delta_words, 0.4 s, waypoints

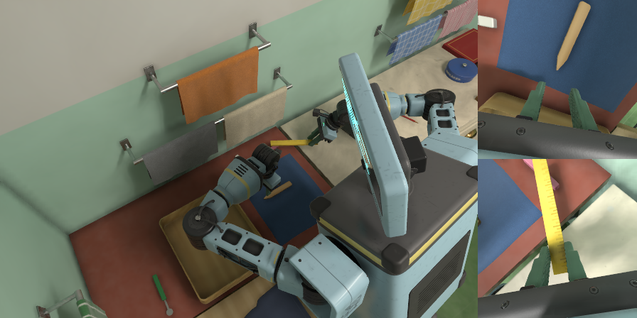R 271 1158 860, -52 86 -1, -1 1 100, 23. L 60 1115 611, 0 100 0, 67 0 -74, 37. Base. Camera 1220, -3 83 55, 100 3 0

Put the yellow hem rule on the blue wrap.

R left 16 near 36 ccw 8 close 9 L left 116 up 13 near 89 tipnear 1 ccw 21 open 4 B500500500
